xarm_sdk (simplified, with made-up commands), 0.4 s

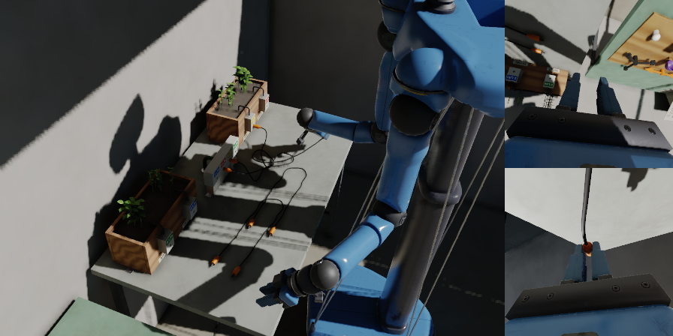R 239 -458 86, -39 -53 -75, 80 -59 0, 14. L 412 437 168, 70 -10 -71, 14 99 0, 30. Base. Camera 357 1228 1350, 9 -75 -66, -99 -12 1
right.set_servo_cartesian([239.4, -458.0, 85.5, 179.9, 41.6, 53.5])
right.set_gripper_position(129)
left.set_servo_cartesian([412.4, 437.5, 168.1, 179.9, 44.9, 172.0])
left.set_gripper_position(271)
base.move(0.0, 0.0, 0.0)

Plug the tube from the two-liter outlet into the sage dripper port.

right.set_servo_cartesian([268.2, -477.4, 103.8, 180.0, 42.8, 70.6])
right.set_gripper_position(4)
left.set_servo_cartesian([412.3, 437.4, 168.2, 179.9, 44.9, 172.0])
base.move(0.1, 0.0, 0.0)
